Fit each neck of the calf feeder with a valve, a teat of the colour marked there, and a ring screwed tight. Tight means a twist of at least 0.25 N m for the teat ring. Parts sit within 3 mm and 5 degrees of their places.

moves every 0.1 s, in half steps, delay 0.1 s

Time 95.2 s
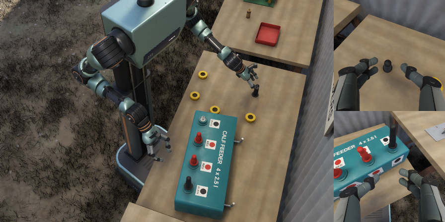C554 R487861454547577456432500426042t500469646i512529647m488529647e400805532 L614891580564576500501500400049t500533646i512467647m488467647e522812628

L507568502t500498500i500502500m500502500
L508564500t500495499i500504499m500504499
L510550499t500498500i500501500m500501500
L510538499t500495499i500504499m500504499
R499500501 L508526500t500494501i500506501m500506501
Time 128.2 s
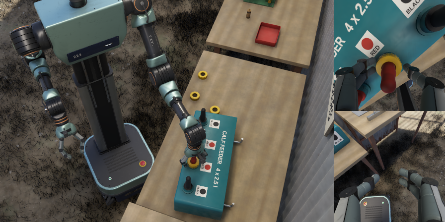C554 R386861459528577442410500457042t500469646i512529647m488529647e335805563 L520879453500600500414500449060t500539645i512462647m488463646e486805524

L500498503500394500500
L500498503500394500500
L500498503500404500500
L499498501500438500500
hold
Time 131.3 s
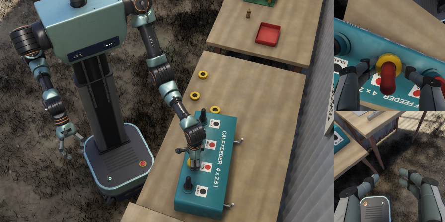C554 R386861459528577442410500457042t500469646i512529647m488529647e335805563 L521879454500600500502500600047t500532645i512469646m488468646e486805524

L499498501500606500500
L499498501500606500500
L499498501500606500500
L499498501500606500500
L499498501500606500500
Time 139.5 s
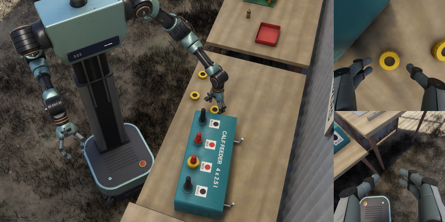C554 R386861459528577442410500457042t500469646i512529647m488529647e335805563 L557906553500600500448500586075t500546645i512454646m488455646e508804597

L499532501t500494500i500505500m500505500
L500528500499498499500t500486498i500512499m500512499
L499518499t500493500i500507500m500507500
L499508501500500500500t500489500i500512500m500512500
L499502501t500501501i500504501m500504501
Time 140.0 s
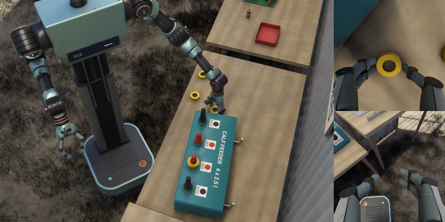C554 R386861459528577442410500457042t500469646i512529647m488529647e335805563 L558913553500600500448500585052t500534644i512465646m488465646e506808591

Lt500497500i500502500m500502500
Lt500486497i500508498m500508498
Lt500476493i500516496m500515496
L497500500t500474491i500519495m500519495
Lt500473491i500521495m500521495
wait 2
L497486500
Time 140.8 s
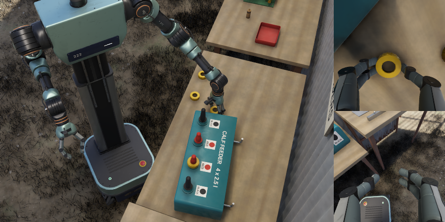C554 R386861459528577442410500457042t500469646i512529647m488529647e335805563 L558914553500600500448500585047t500531645i512467646m488468646e506808591

L499468499500494500500
L500442492500476500500
L502422482500456500500
L502410469500444500500
L502406460500438500500
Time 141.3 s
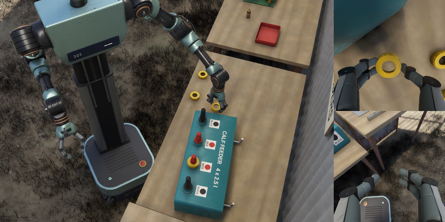C554 R386861459528577442410500457042t500469646i512529647m488529647e335805563 L558900550500600500430500571047t500531645i512467646m488468646e509803598

L501406456500436500500
L501406456500438500500
L501406456500438500500
L502406458500438503500
L501406453499436501500
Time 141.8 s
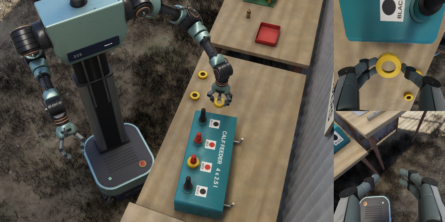C554 R386861459528577442410500457042t500469646i512529647m488529647e335805563 L559875538501600500402501520047t500531645i512467646m488468646e518792603

L497410449500438500500
L492422446500438500500
L486432440500438500500
L480448432500436500500
L474464429500438500500
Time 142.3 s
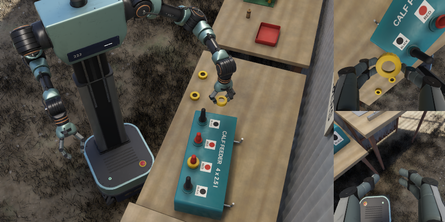C554 R386861459528577442410500457042t500469646i512529647m488529647e335805563 L557854523500600500407500463047t500531645i512467646m488468646e524789597

L467478424500436500500
L463490423500438500500
L455500422500438500500
L448506423500438500500
L439512426500436500500
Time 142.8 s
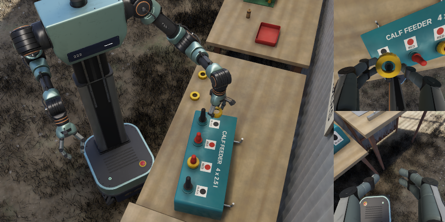C554 R386861459527577442410500457042t500469646i512529647m488529647e335805563 L548851502500600500444500417047t500531645i512467646m488468646e515805575

L433518431501438499500
L430522439500444497500
L434520447499450499500
L450516465499462499500
L467510478500476500500
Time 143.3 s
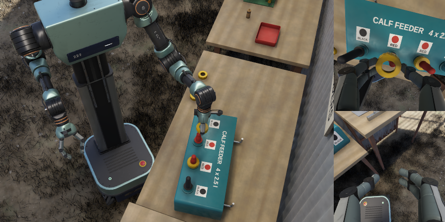C554 R386862459528577442410500457042t500469646i512529647m488529647e335805563 L531856485500600500494500400047t500531645i512467646m488468646e497815555

L484506491500488500500
hold
hold
hold
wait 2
L497498503
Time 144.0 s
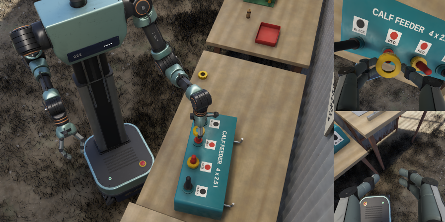C554 R386861459528577442410500457042t500469646i512529647m488529647e335805563 L528857483500600500502500400047t500531645i512467646m488468646e492816552

hold
L498498504
hold
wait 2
L500512503499500501500
L501528504
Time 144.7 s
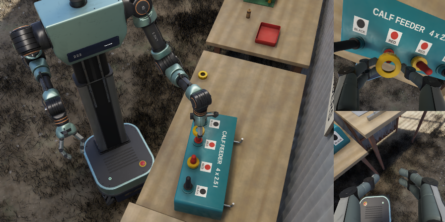C554 R386861459528577442410500457042t500469646i512529647m488529647e335805563 L528858483500600500502500400047t500531645i512467646m488468646e492816552

L500544506
L498552504
L497546503
L499534501
L499528501
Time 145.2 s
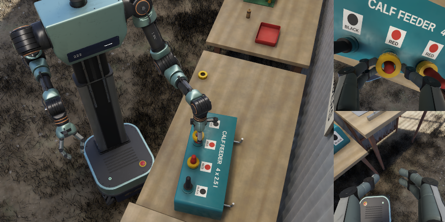C554 R386861459528577442410500457042t500469646i512529647m488529647e335805563 L528870483500600500502500400047t500531645i512467646m488468646e491817553

L499528501
L499524501
L499520501
L499512501
hold
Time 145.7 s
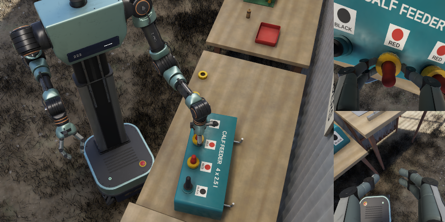C554 R386861459528577442410500457042t500469646i512529647m488529647e335805563 L528877483500600500502500400047t500531645i512467646m488468646e489817553

hold
L497500500500544500500
L497500500499588501500
L497500500499606501500
L497500500499606499500
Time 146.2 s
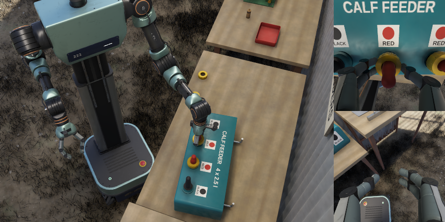C554 R386861459528577442410500457042t500469646i512529647m488529647e335805563 L528877483499600500461500408047t500531645i512467646m488468646e489817553

L497500500499608499500
L499500499499608501500
L499500499499608501500
L497500497499608501500
L497500497500608500500
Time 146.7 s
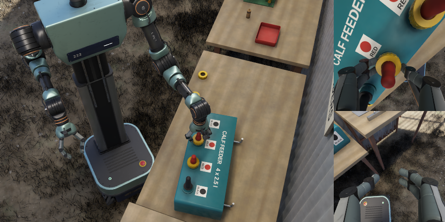C554 R386861459528576442410500457042t500469646i512529647m488529647e335805563 L528877484500600500401500483047t500531645i512467646m488468646e489817553

L497500497500608500500
L496500496499608501500
L496500496499608501500
L496500496499610501500
L495500497499608501500
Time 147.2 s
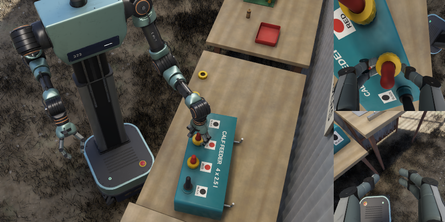C554 R386861459528576442410500457042t500469646i512529647m488529647e335805563 L528877484500600500432500573047t500531645i512468646m488468646e489817553

L495500497500608500500
L495500497500606500500
L493500498500608500500
L493500498500608500500
L493500498500608500500
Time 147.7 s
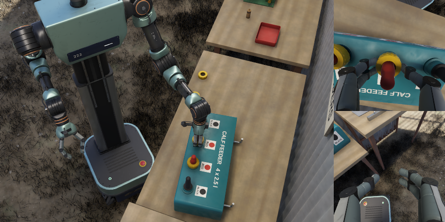C554 R386861459528577442410500457042t500469646i512529647m488529647e335805563 L528877484501600500525500597047t500531645i512468646m488468646e489817554

L494500500501608501500
L494500500501608501500
L493500501500606500500
L493500501500610500500
L494500503500606500500
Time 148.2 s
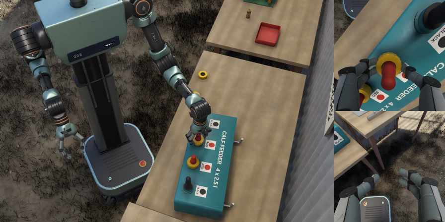C554 R386861459528577442410500457042t500469646i512529647m488529647e335805563 L528878484500600499595500530047t500531645i512468646m488468646e489817553

L494500503500606500500
L496500501500608500500t500480495i500516497m500515497
L496500501500608500500t500493498i500505499m500505499
L497500503500598500500t500501500i500499500m500499500
L497500503500562500500t500502500i500498500m500498500
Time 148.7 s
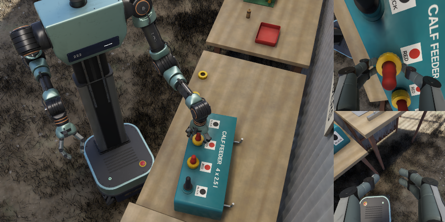C554 R386861459528577442410500457042t500469646i512529647m488529647e335805563 L528878483500600500577500437048t500533645i512468646m488468646e490817553

L499500501500522500500t500502500i500497500m500497500
Lt500503500i500496500m500496500
L499498501500492500500t500504500m500496500
L497498503500456500500
L497496503500416500500
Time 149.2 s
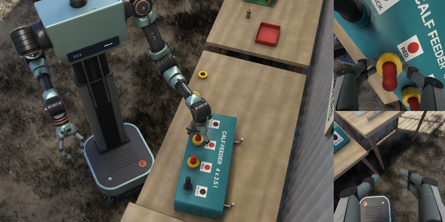C554 R386861459528577442410500457042t500469646i512529647m488529647e335805563 L528878484499600500569500428058t500538645i512463646m488463646e489817553

L499496501500396500500i500499500
L500498503500396500500
L500498503500394500500
L499498501500394500500
L499498501500394500500
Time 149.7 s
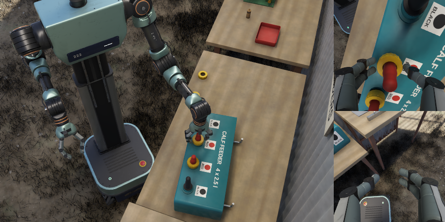C554 R386861459528577442410500457042t500469646i512529647m488529647e335805563 L528878484499600499599501516060t500539645i512463646m488462646e489817553

L497498503500396500500
L497498503500394500500
L496498501500396500500
L497498500501396501500
L499498501501396501500
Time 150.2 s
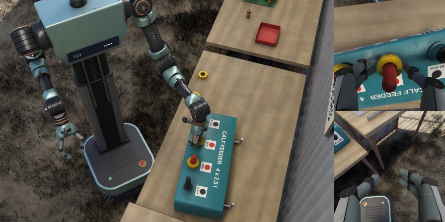C554 R386861459528577442410500457042t500469646i512529647m488529647e335805563 L527878484500600500541500591060t500539645i512462646m488462646e489817554

L499498501500396500500
L499498501500394500500
L497498500500394500500
L500498500500394500500
L500498500500396500500
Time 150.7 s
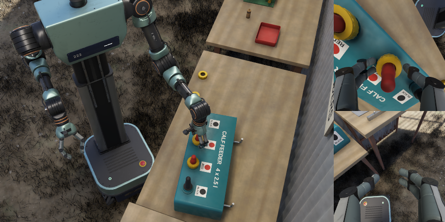C554 R386861459528577442410500457042t500469646i512529647m488529647e335805563 L527878483499600500447500585060t500539645i512462646m488462646e489817553

L500498500500394500500
L499498501500396500500
L499498501500396500500
L499498501500396500500
L500498500500396500500
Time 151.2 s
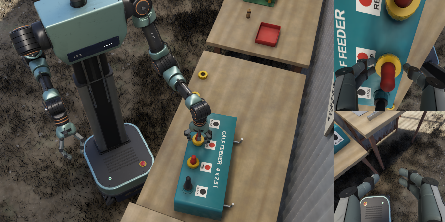C554 R386861459528577442410500457042t500469646i512529647m488529647e335805563 L527878483499600500400499501060t500539645i512462646m488462646e489817553

L500498500500394500500
L500498503500396500500
L500498503500396500500
L500498503500394500500
L500498503500396500500
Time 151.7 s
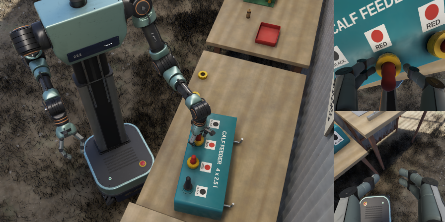C554 R386861459528577442410500457042t500469646i512529647m488529647e335805563 L528878483500600499444499417060t500539645i512462646m488462646e489817553

L500498503500400500500
L499498501500438500500
L499496501500480500500
L499496501500496500500
L499498501
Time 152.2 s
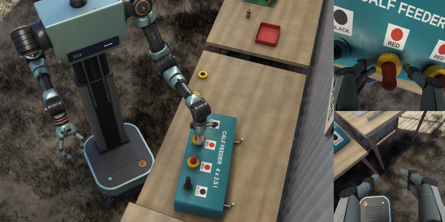C554 R386861459528577442410500457042t500469646i512529647m488529647e335805563 L528878483500600499498499400060t500539645i512462646m488462646e489817553

hold
Lt500496500i500504500m500504500
L499498501500502500500t500488500i500511500m500512500
L499498501500504500500t500494500i500505500m500505500
Lt500501500i500500501m500500501
L499498501500508500500t500490498i500507499m500507499
